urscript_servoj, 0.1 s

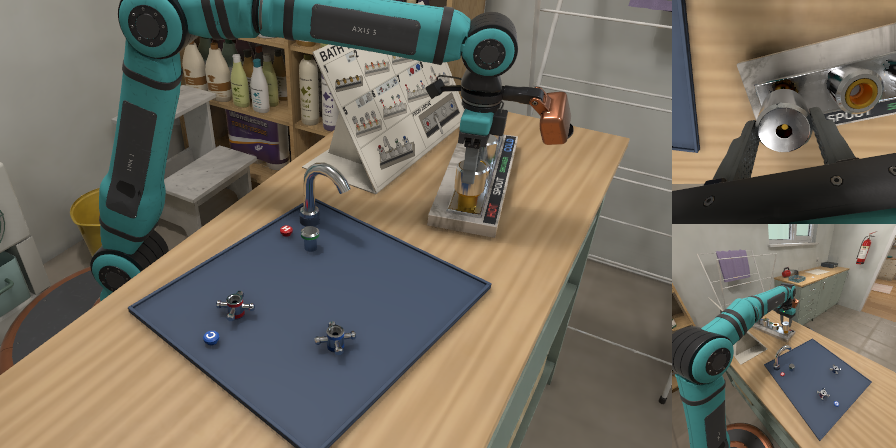R joints 11 14 83 0 84 8, 786 -137 111, -1 0 -100, 32 95 0, 53. Base. Camera 567 -1078 652, -2 82 -58, 100 2 -1
servoj([0.1881, 0.2409, 1.4444, 0.0034, 1.4595, 0.1375])
rq_move(132)
set_base([0.000, 0.000, 0.0000])

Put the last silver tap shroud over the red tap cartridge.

servoj([0.1875, 0.2419, 1.4748, 0.0034, 1.4273, 0.1379])
rq_move(155)
set_base([0.000, 0.000, -0.0001])
